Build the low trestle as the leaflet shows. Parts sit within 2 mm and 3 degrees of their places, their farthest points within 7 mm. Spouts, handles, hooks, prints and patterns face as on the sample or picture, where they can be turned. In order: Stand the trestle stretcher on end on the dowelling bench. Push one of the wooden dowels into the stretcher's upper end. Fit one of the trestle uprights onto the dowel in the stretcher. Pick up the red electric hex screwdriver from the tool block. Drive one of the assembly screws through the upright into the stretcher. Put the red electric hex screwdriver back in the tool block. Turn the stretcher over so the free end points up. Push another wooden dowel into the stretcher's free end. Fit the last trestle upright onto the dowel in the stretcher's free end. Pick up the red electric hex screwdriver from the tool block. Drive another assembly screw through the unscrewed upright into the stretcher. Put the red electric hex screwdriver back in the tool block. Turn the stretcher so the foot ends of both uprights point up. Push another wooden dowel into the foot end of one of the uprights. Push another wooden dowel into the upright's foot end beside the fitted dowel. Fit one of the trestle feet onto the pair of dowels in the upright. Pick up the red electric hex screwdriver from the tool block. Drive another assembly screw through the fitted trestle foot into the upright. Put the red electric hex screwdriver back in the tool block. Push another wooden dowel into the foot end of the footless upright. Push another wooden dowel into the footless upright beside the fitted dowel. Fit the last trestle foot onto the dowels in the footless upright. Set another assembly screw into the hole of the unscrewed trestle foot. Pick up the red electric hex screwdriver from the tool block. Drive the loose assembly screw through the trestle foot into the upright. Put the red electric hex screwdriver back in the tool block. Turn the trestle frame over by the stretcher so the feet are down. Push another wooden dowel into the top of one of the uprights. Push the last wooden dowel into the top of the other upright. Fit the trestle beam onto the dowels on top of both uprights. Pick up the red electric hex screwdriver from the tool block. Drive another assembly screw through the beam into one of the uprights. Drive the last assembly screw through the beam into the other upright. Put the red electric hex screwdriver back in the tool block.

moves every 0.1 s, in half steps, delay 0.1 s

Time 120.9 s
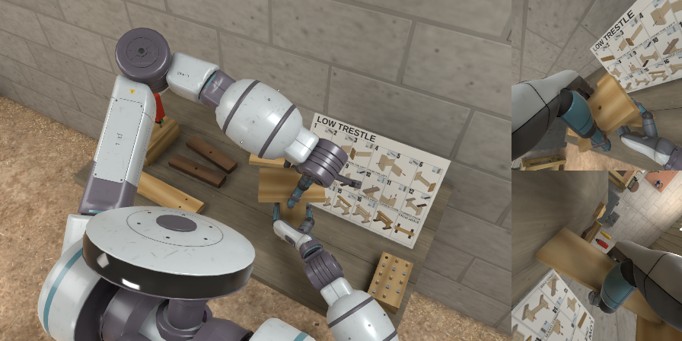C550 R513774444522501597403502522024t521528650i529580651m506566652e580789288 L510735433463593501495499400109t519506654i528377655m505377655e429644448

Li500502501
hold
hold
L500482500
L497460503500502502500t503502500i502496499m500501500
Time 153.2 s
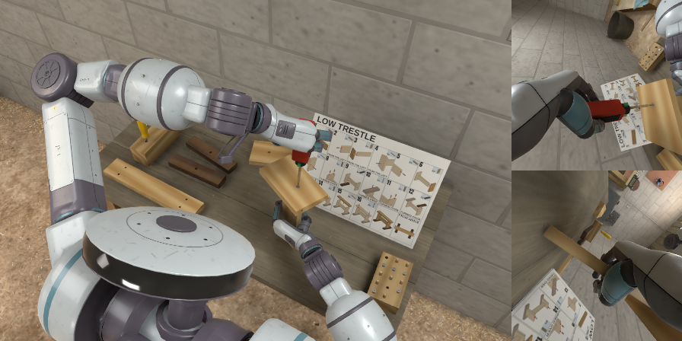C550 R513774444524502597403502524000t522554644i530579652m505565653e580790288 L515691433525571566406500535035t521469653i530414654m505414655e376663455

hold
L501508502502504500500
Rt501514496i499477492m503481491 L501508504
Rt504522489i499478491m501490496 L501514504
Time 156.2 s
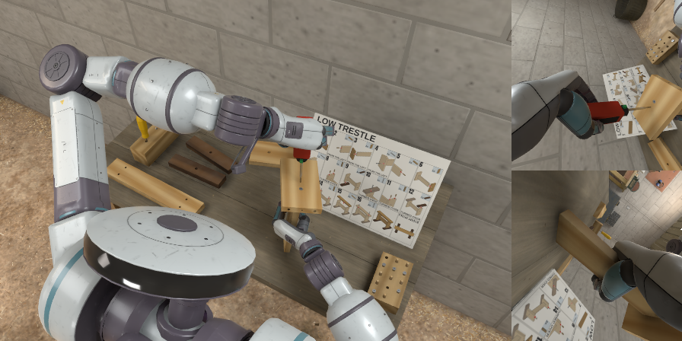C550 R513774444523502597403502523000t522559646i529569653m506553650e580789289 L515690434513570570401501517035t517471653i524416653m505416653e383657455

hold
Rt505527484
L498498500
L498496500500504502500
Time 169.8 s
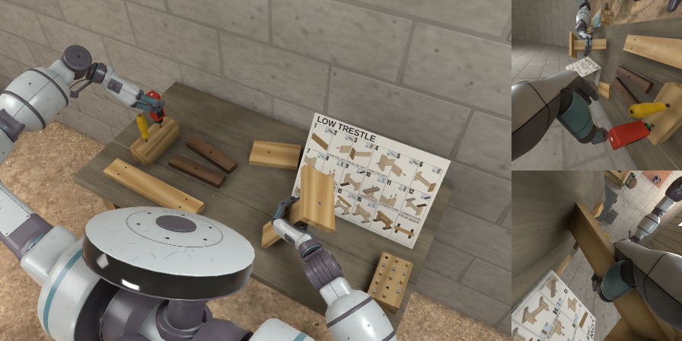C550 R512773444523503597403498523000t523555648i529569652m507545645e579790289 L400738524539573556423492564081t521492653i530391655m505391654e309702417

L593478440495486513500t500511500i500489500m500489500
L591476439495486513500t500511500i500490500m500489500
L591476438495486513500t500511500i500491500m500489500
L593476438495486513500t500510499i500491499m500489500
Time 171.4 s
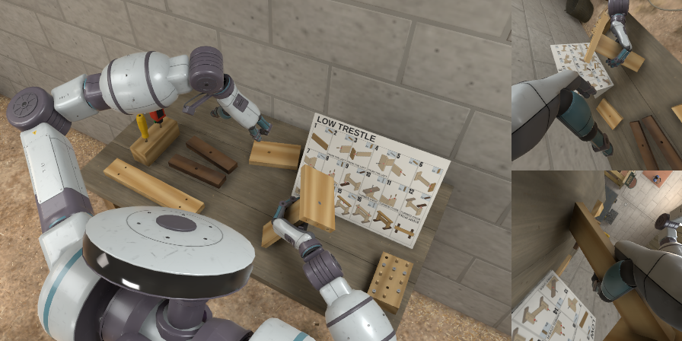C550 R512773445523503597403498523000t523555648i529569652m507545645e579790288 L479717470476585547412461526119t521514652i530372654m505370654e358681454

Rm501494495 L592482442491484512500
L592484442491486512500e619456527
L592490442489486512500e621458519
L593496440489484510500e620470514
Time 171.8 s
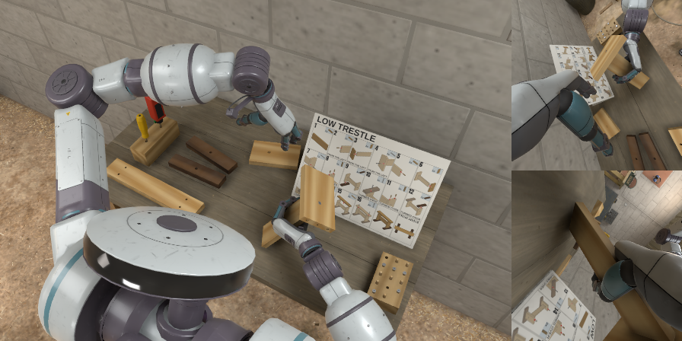C550 R512773445523503597403498523000t523555648i529569652m508544644e579790289 L496714459465585538413455520119t521514652i530372654m505370654e385672460

L593506440489484510500e619476508
L592514444489484510500e617480501
L590518443489484510500e616488497
L588524443487484509500e612498494
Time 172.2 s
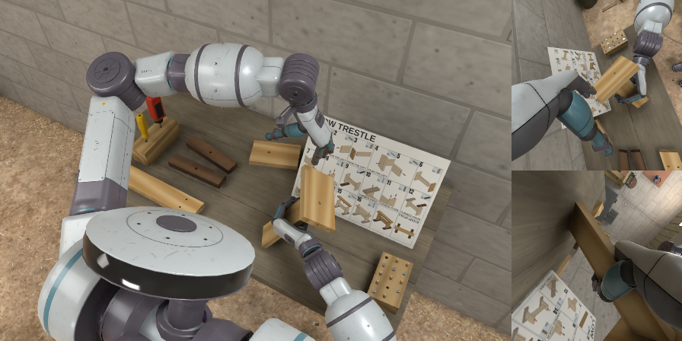C550 R512773445523503597403498523000t523555648i529569652m508544644e579790289 L518717443452584524415449512119t521514652i530372654m505370654e411668461

L587530445488486507500e605502490
L587534445488486507500e606510486
L583536446488486507500e601512483
L564548456490486508500
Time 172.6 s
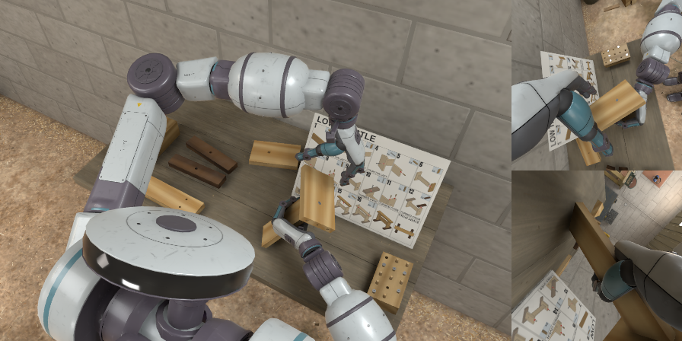C550 R512773445523503597403498523000t523555648i529569652m508544644e579790289 L534723432445583512417444508119t521514652i530372654m505370654e434669458

L537554466493490504500
L504550482496494501500
L484538498
L483520504
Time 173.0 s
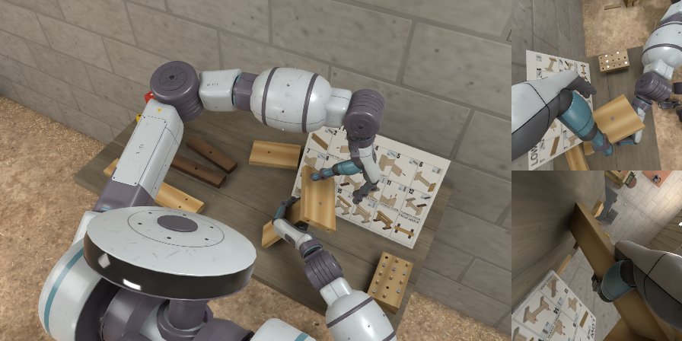C550 R512773445523503597403498523000t523555648i529569652m508544644e579790288 L537734428443582506419442506119t521514652i530372654m505370654e440675458

hold
L502500500
hold
hold
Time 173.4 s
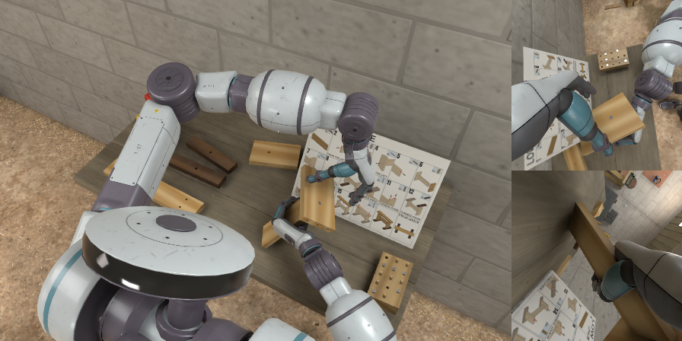C550 R513773444523503597403498523000t523555648i529569652m508544644e579790288 L537735428443582507418443506119t521514652i530372654m505370654e439675458

hold
L500500500
hold
hold
hold
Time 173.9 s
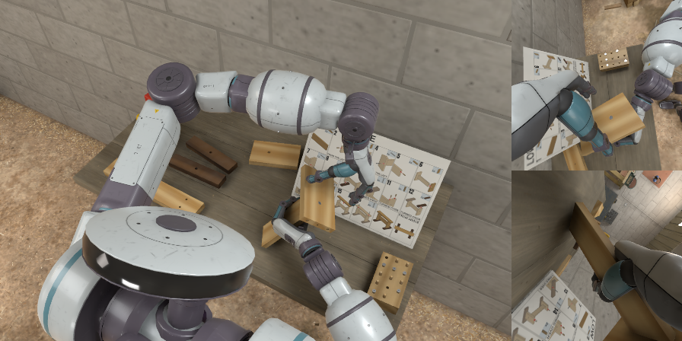C550 R512773445523503597403498523000t523555648i529569652m508544644e579790288 L537735428443582506418443506119t521514652i530372654m505370654e439675458

hold
hold
hold
hold
hold
hold
hold
hold
hold
hold
Rm501493494
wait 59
L491510504
L481522510
L475530510e473512510
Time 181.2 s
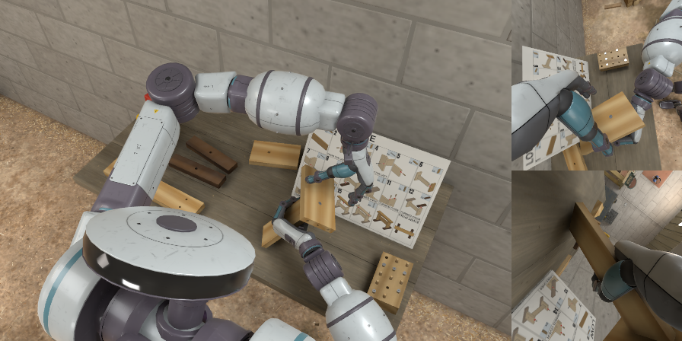C550 R512773444523503597403498523000t523555648i529569652m508544644e579790288 L535737428443582507418443506119t521514652i530372654m505370654e437677459

L473532510499500498500e471510509
L478530507
L481528504
L485526501
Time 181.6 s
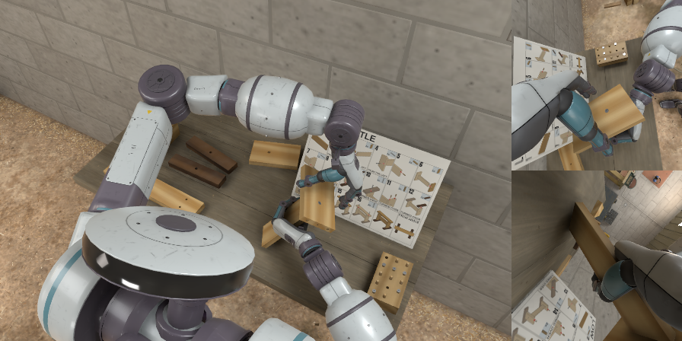C550 R512773445523503597403498523000t523555648i529569652m508544644e579790288 L529744430444582506418443506119t521514652i530372654m505370654e431679461

L487522501
L491512502
hold
hold
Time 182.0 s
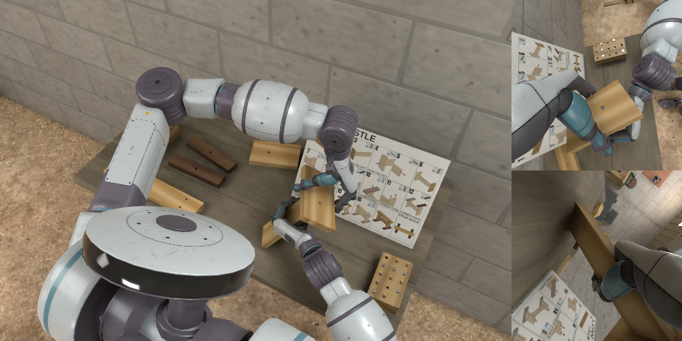C550 R512773445523503597403498523000t523555648i529569652m508544644e579790288 L528746430444582506418443506119t521514652i530372654m505370654e429681462

Lt500494501i500502500m500503500
Lt500490501i500505500m500506500
Lt500491501
Lt500493500i500495498m500506500
Lt500499500m500506500
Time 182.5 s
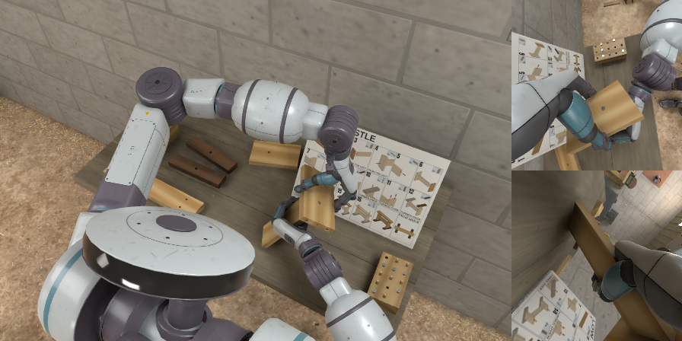C550 R512773445523503597403498523000t523555648i529569652m508544644e579790289 L528746430444582506418443506107t521505653i530379656m505375654e429681462

Li500494498m500506500
Lm500506501
Lm500506501
Lt500488501i500502500m500503500
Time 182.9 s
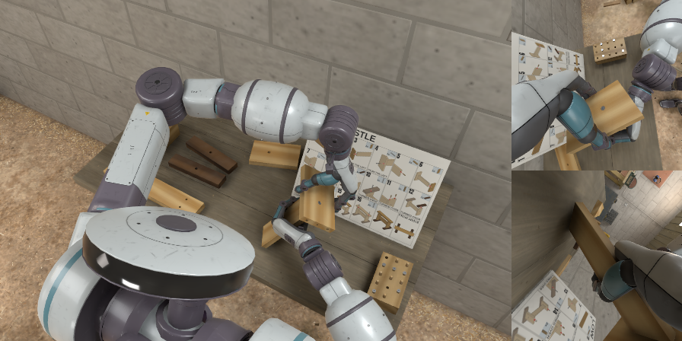C550 R512773445523503597403498523000t523555648i529569652m508544644e579790289 L528746430444582506418444506105t522505653i530377655m506382655e429681462

Lt501466501i500516503m500510500
Lt502447496i499528504m501517499
Lt503442493i499532503m501520498
Lt503442492i499532502m500520498
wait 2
Rt495515493i500486494m500497497
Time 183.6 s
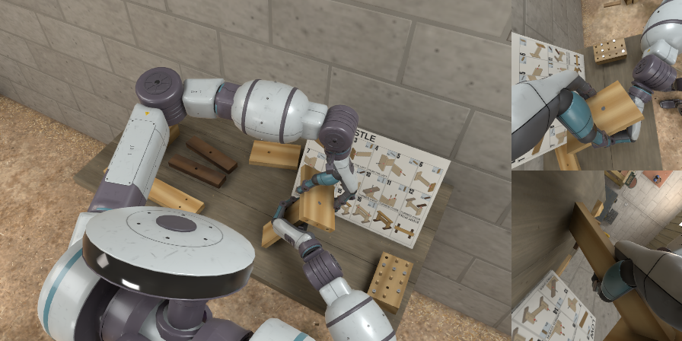C550 R512773445523503597403498523000t523555648i529569652m508544644e579790289 L528746430444583506417444506099t521501653i529380656m505383655e429681462

Rt501500500i500499500m500499500
Rt500499500i500501500m500501500
hold
Rt498499500m500501500
Ri500499499m500502500
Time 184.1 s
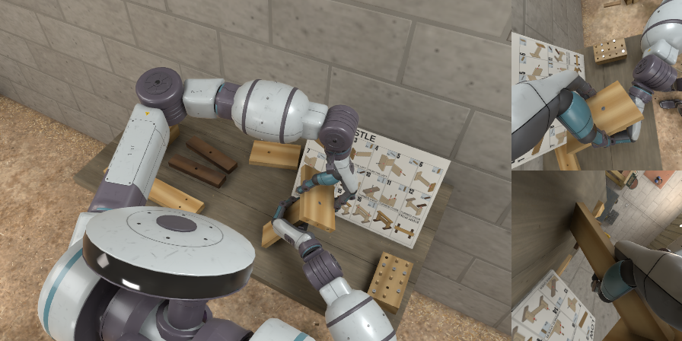C550 R512773444523503597403500523000t525554648i529572653m508545644e579790289 L528746430444583506418444506099t521501653i529380656m505383655e429681462

Rt497494501i500503500m499507501
Rt496482504i501511501m498523507
Rt495472505i501518502m497531509
Rt497474504i501518501m499532508
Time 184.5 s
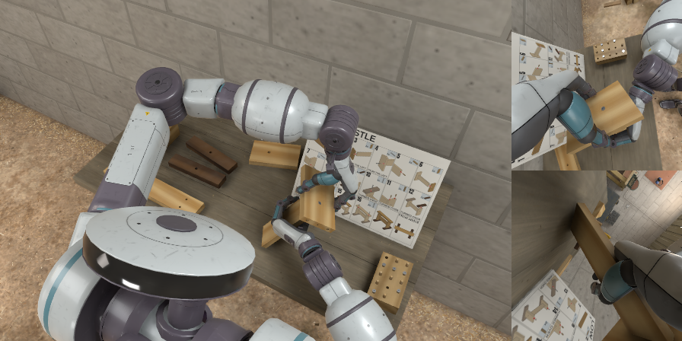C550 R512773444523503597403501523016t522538651i529583654m505566650e579790289 L528746430444583506418444506099t521501653i529380656m505383655e429681462

Rt499483502i501513501m501523504
Rt501489501i500510501m501518502
Rt501490500i500510500m500515501
Rt501489500i500510500m500513500
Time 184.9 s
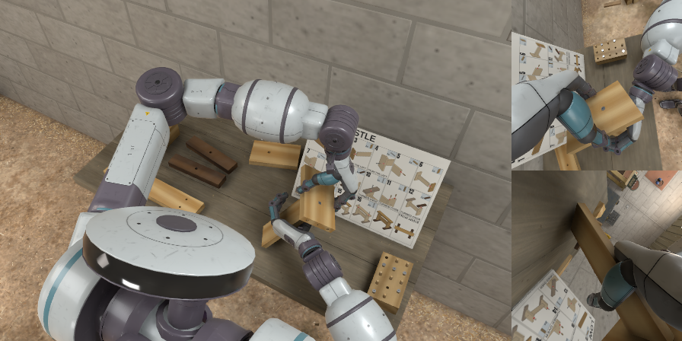C550 R512773444523503597403501523057t521519653i530599655m506593655e579790289 L528746430444583506418444506099t521501653i529380656m505383655e429681462

Rt500489500i500511500m500512500
Rt500489500i500511500m500511500
Rt500489500i500511500m500511500
Rt500488500i500510500m500511500
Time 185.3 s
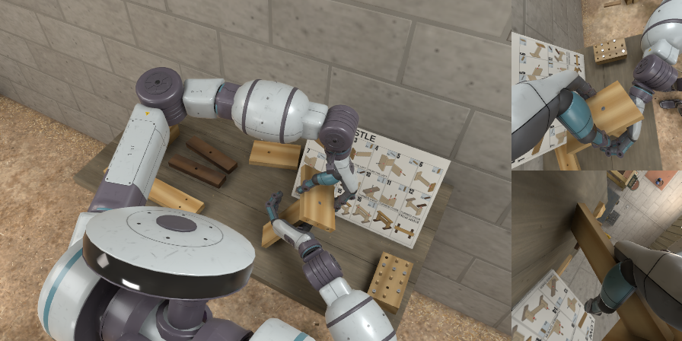C550 R512773444523503597403501523085t521505653i530614655m506608655e579790289 L528746430444583506418444506099t521501653i529380656m505383655e429681462

Rt500488500i500510500m500511500
Rt500490500i500509500m500510500
Rt500495500
Rt500499500i500501500
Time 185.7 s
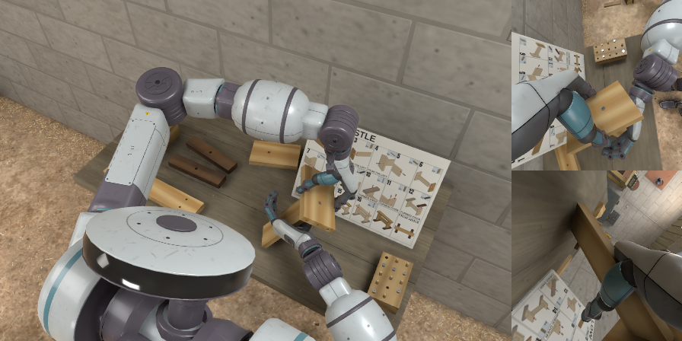C550 R512773444523503597403501523112t521491653i530626655m506621655e579790289 L528746430444583506418444506099t521501653i529380656m505383655e429681462

Rt500502500i500498500
Rt500502500i500497500
Ri500497500
hold
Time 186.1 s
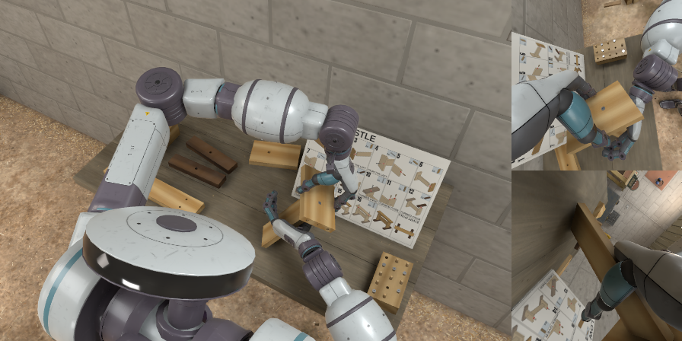C550 R512773444523503597403501523108t521494653i530622655m506622655e579790289 L528746430444583506418444506099t521501653i529380656m505383655e429681462

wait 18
L499498506500498500500
L499492514500492498500
L498486526501484494500
L497478536500476490500
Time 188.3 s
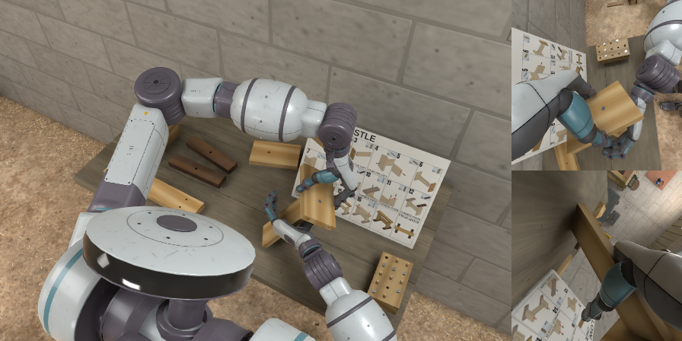C550 R513774444523502597403501523108t521494653i530622655m506622655e580789289 L528745433446584502416446500098t521501653i529381656m505383655e427681462

L495474538501470488500
L488476532502466490500t504450488i500524498m501522497e458484502
L485482527503466488500t504462481i501534482m501537493e454482501
Rt496501500 L486486523503468488500t497521507i501506496m500501502
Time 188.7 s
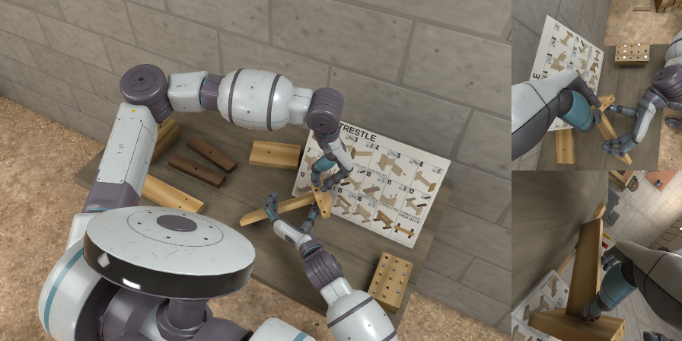C550 R513774444523501597403501523108t523494654i530622655m506622655e580789288 L526740440456589490414455476000t525434641i530425653m506422650e417679463

L490490514502480492500t496526512i501506500
Lt497523511i500500502m500486504
Rt500500499 Lt499504503i500503500m500501501
Rt501499500 L502500500500500500500t500496500i500504499
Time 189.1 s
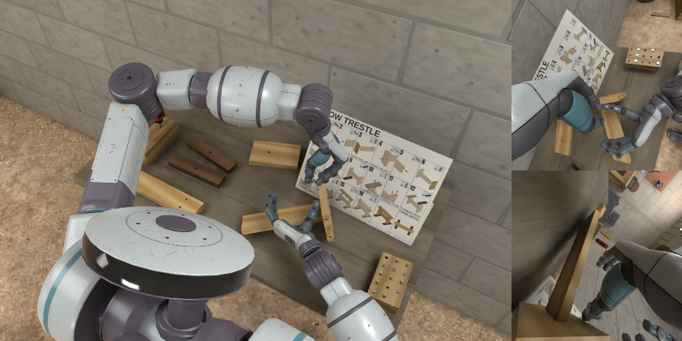C550 R513774445523501597403502522107t520494653i530622655m506622655e580789289 L526739441459590487415457471019t522458653i530428655m506410655e413678463

Rt501499500 L500500500t500495500i500506500m500505500
Lt500496500i500505500m500506500
Lt500497500i500505500m500506500
Lt500497500m500506500
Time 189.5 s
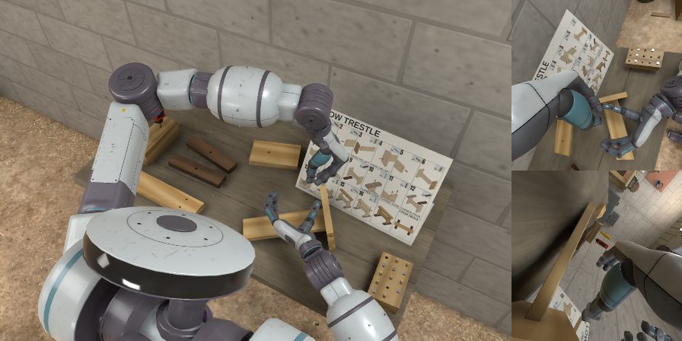C550 R513774444522501597403502522108t521493653i530622655m506622655e580789289 L525739441459590487415457471007t522453653i530434655m506417655e413678463

Lt500497500m500506500
Lt500497500m500506500
Lt500501500i500497500m500509500
L486496505500498498500t500507500i500489500m500504500
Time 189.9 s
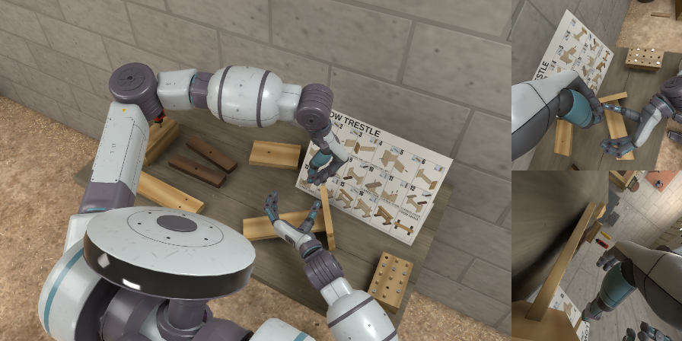C550 R513774444522501597403502522108t521493653i530622655m506622655e580789289 L526739441459590487415457471002t522452653i530434655m506424655e413678463

L471494509503496497500t500511500i500487500m500498500
L448488518504494493500t500512500i500486500m500492500
L426484525505490489500t500512500i500488500m500489500e402496497
L412480532505488487500t500512500i500489500m500489500
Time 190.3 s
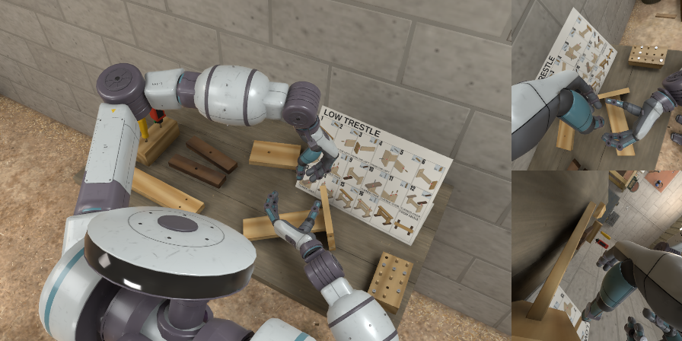C550 R513774444522501597403502522108t521493653i530622655m506622655e581789289 L515737445464593488414462465026t522465653i530418655m506418655e399678463

L408478533507488487500t500512500i500489500m500489500
L406480533507488487500t500511500i500489500m500489500
L408480533507488487500t500510500i500491500m500490500e377510473
L408478533505488487500e381510465
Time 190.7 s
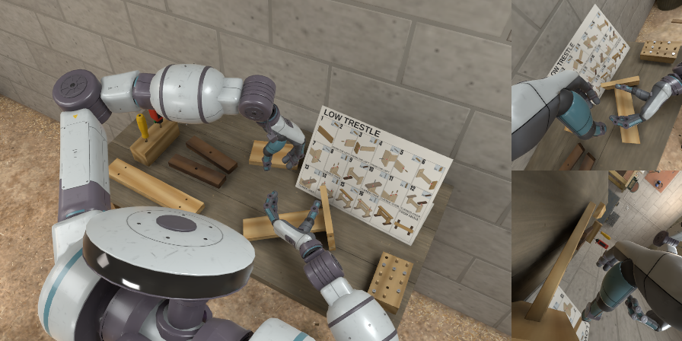C550 R513774445522502597403502522108t521493653i530622655m506622655e581789289 L495733452476596491414474455054t521479653i530404655m506404655e372680459

L408478531507488487500e386514460
L408478531507488487500e388518454
L408480533507488487500
L406482533507488487500
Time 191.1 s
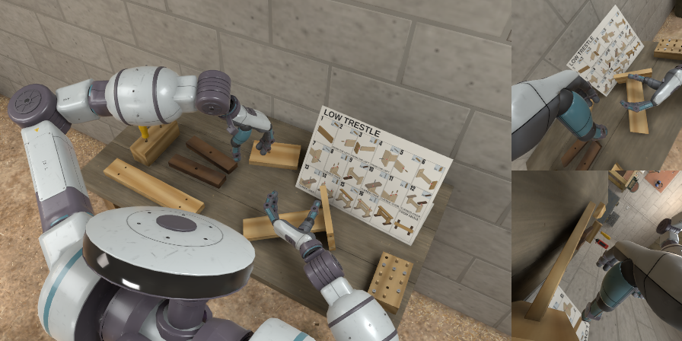C550 R513774444522502597403502522108t521493653i530622655m506622655e581789289 L476728459487599494417486446060t521482653i530402655m506401655e347685449

L406482533505488487500
L411480530505488487500
L417482529507490489500
L435486523506492493500
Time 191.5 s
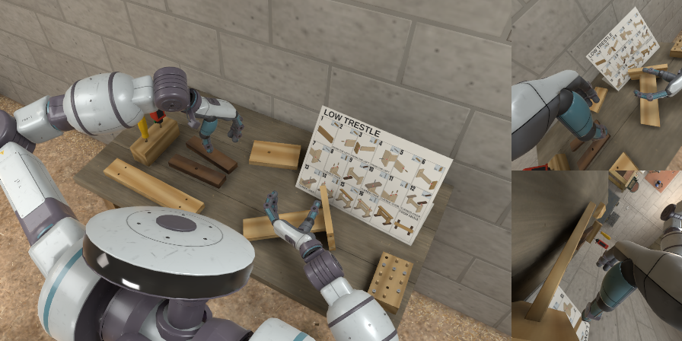C550 R513774444522501597403502522108t521493653i530622655m506622655e581789289 L454724467498600499421498438060t521482653i530402655m506401655e326692435

L455490516503494495500
L477494509
L493500504500498500500
hold
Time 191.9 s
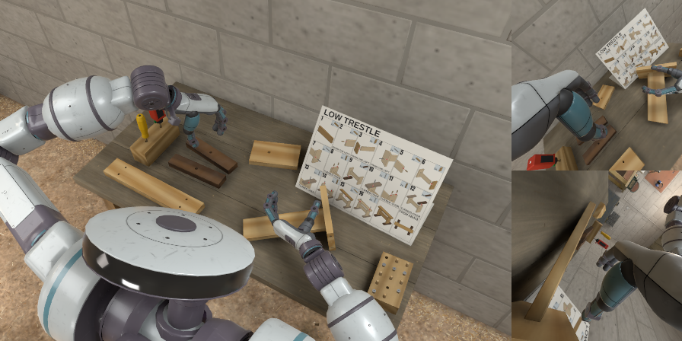C550 R513774444522501597403502522108t521493653i530622655m506622655e580789289 L450723468500600500423500437060t521482653i530402655m506401655e320694430

hold
hold
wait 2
R500498500497496497500t500502500i500498500m500498500
R502498499492490492500t500505500i500496500m500495500
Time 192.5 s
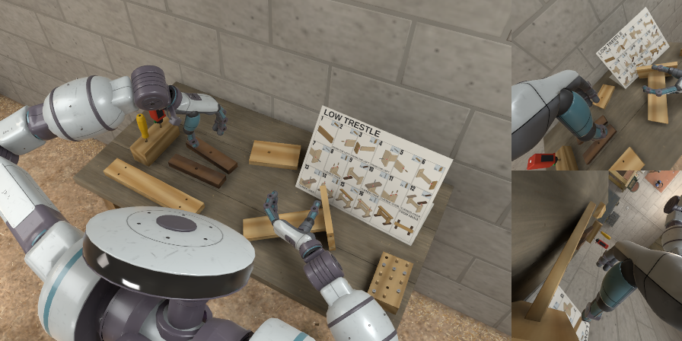C550 R512774444522502598402502522108t521493653i530622655m506622655e582787289 L450723469500600500423500437060t521482653i530402655m506401655e320694430

R504496499484484488500i500496500e578414533
R505494497479480485500t500504500i500496500m500495500e584394543 Le499494498
R507494498476480482500t500504500i500496500m500496500e578388545
R507492498474480479500t500504500e563396546
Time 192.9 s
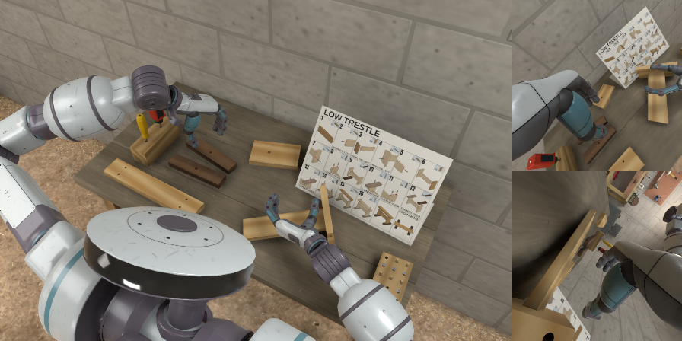C550 R513773444511511599401514510096t521499653i530616655m506616655e598768297 L450723469499600500423500437060t521482653i530402655m506401655e320693430

R504492499474478479500t500504500e550406549
R502492499474478481500t501519501i500488501m500493500e541410551
R504492499472478481500t500500499i500499500m500499500e534414554
R502490500472478481500t500496499
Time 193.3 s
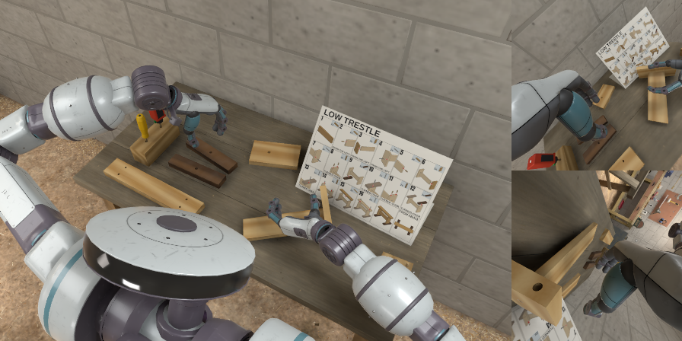C550 R513773443500529596405528491078t522511654i530608656m506611655e607749307 L450723469500600500423500437060t521482653i530402655m506401655e320693430

R502490500472478481500
R500490500472478479500
R500492502474480479500
R499492504474480479500
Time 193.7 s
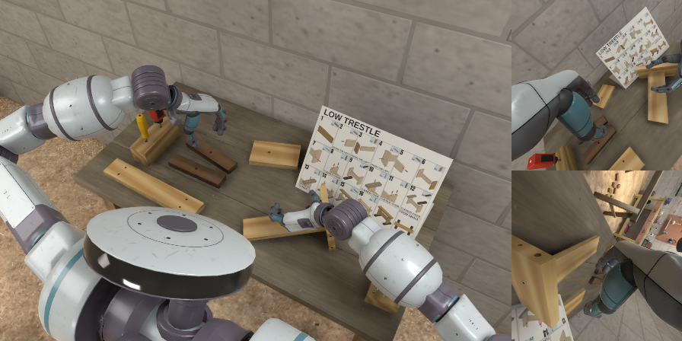C550 R513772442490547588413539470089t521503653i530613655m506613655e609738319 L450723469500600500423500437060t521482653i530402655m506401655e320693430

R501492502472478479500
R500492502472478479500
R499492504474480481500
R499492504474480481500
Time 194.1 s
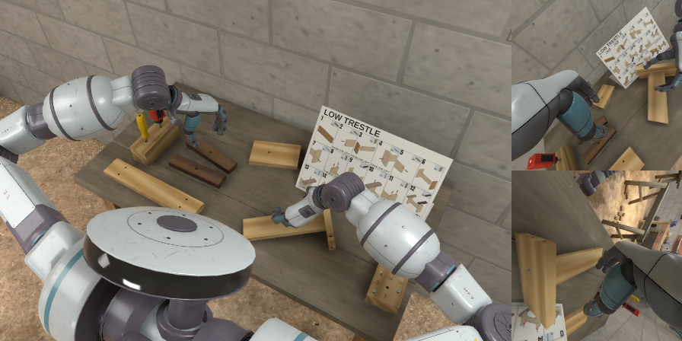C550 R513771442486565575426543449089t521503653i530613655m506613655e607730332 L450723469500600500423500437060t521482653i530402655m506401655e320693430

R499494504474478479500
R497494503476476480500e477458571
R497494503476476480500
R499494504476478480500
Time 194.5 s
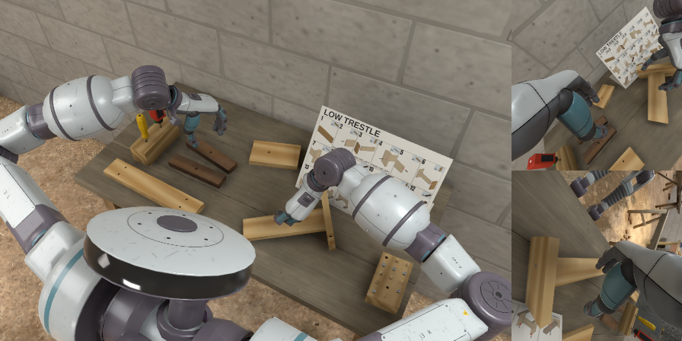C550 R513770442484579559442541430089t521503653i530613655m506613655e602722347 L450723469500600500423500437060t521482653i530402655m506401655e320693430

R499494504474480479500
R499494504474480479500
R497494505474480479500e461450569
R497496503474480479500
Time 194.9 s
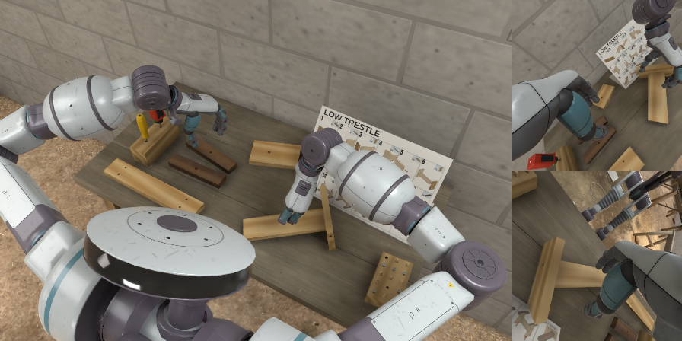C550 R513769442488590541460534415089t521503653i530613655m506613655e595715361 L450723469500600500423500437060t521482653i530402655m506401655e320693430

R500494502475480477500
R498496501475480477500e453470561
R497494503475480477500e448460562
R498496501474480479500e450440556
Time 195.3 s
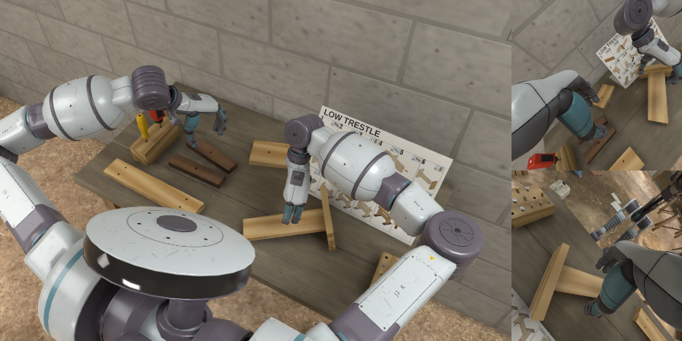C550 R513768441498597523479522405089t521503653i530613655m506613655e585707374 L450723469500600500423500437060t521482653i530402655m506401655e320693430

R498496501474478479500e444422554
R498496500476478480500e438418553
R500512500480480481500e442436544
R504534499485484486500e452468536
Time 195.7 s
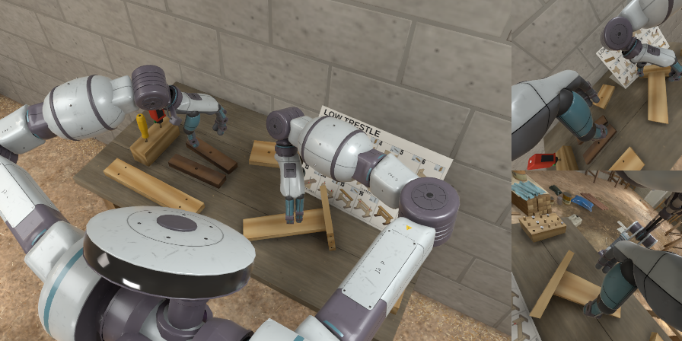C550 R514768441510599505497505400089t521503653i530613655m506613655e573691384 L450723469500600500423500437060t521482653i530402655m506401655e320693430

R506542499492490492500e472496522
R508542500e489510510
R504526501e497510503
R500508500500500500500
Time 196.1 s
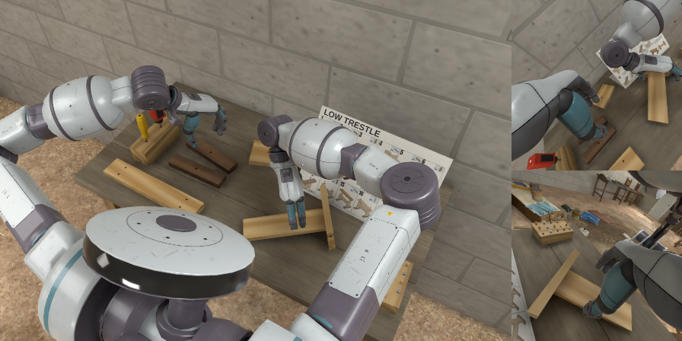C550 R515776440515599500503499400089t521503653i530613655m506613655e569692387 L450723469500600500423500437060t521482653i530402655m506401655e320693430

L498500500
R500500500
hold
hold
